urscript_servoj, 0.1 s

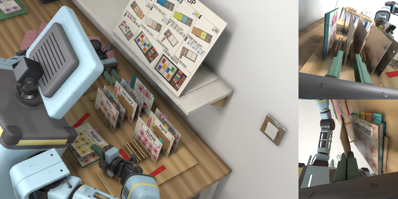R joints 122 60 -122 128 0 29 -28, 333 -74 73, -18 96 -20, 0 -21 -98, 1. L joints 84 41 -49 64 140 -79 100, 597 205 72, -3 -99 -17, -99 0 15, 24. Torso joints 338. Base. Camera -156 -919 1380, 45 53 -72, 82 -56 10
servoj([2.1229, 1.0538, -2.1319, 2.2411, 0.0004, 0.5101, -0.4913]) # right
rq_move(253) # right
servoj([1.4721, 0.7209, -0.8612, 1.1228, 2.4412, -1.3702, 1.7498]) # left
rq_move(199) # left
set_torso([0.338])
set_base([0.000, 0.000, 0.0000])

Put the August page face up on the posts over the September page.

servoj([2.1329, 1.0464, -2.1437, 2.2425, -0.0083, 0.4984, -0.4800]) # right
rq_move(255) # right
servoj([1.4706, 0.7176, -0.8623, 1.1346, 2.4363, -1.3567, 1.7577]) # left
